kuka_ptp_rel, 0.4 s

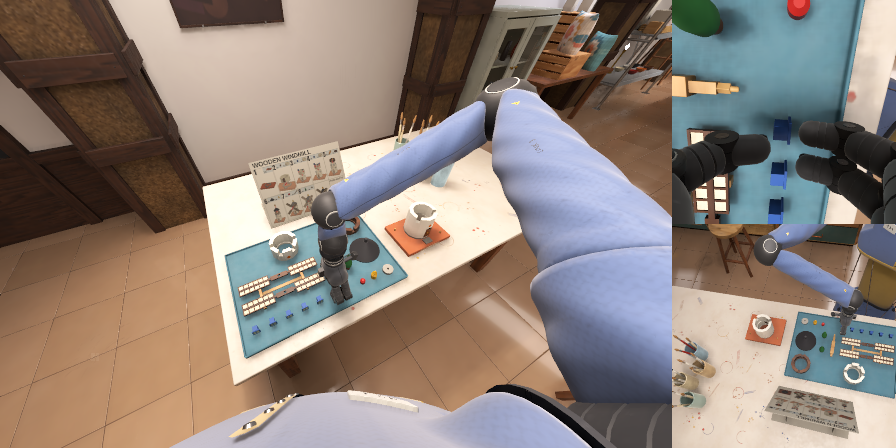R joints 95 19 -119 127 -66 -12 -10, 501 -17 55, 0 0 -100, -91 -42 0, 21, tips 0 -22 158, 15 21 160, -15 21 160. Torso joints 725. Base. Head -3 47. Camera 137 -7 780, 68 -3 -74, -5 -100 0

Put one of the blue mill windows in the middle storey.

PTP_REL {A1 0.02, A2 -0.55, A3 -0.79, A4 -0.30, A5 0.78, A6 -0.29, A7 0.06}
GRIP(20.5)
SET_torso({t1 1.2})
